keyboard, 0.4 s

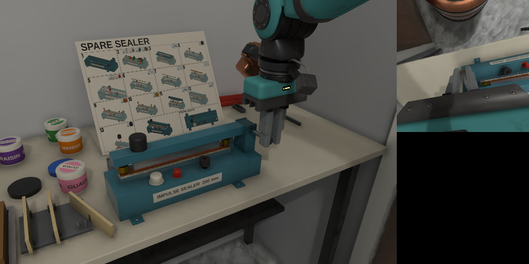R 137 274 521, 0 100 0, -88 0 -48, 15. Camera 379, 0 45 89, 100 0 0

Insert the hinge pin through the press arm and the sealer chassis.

> a3 w6 x14
